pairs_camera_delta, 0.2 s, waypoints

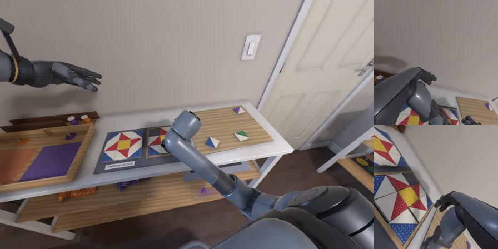R -7 39 621, 22 55 80, -35 -72 60, 84, tips 17 -4 124, 28 97 124, 6 96 124, -13 40 66. L -290 -130 424, 77 26 58, 41 48 -77, 96, tips 17 13 122, 29 -106 124, 6 -107 125, -18 -107 121. Camera 530, 0 -73 -68

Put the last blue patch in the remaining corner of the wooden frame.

R: position x=+30 y=-7 z=+7 rotation rx=+3.1 ry=-16.5 rz=+1.8 grip=+1 thumb thumb_x=+0 thumb_y=+0 thumb_z=+0 index index_x=+0 index_y=+0 index_z=+0 middle middle_x=+0 middle_y=+0 middle_z=+0 ring ring_x=+0 ring_y=+0 ring_z=+0 | L: position x=+0 y=+0 z=+0 rotation rx=+0.0 ry=-0.1 rz=+0.0
